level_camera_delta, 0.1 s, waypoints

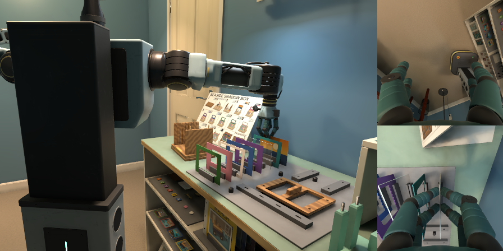R 355 269 1050, 0 100 -1, 85 0 52, 0, tips 19 -7 131, 19 6 131, -19 6 131, -19 -7 131. L -661 70 1077, 0 100 0, 100 0 -8, 112, tips 19 66 131, 19 -66 131, -19 -66 131, -19 66 131. Base. Camera 1203, 0 21 98, 100 -2 0

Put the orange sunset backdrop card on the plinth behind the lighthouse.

R500496500t500510496i500485492m500485492r500514492 L499500500500500500500 B500500499
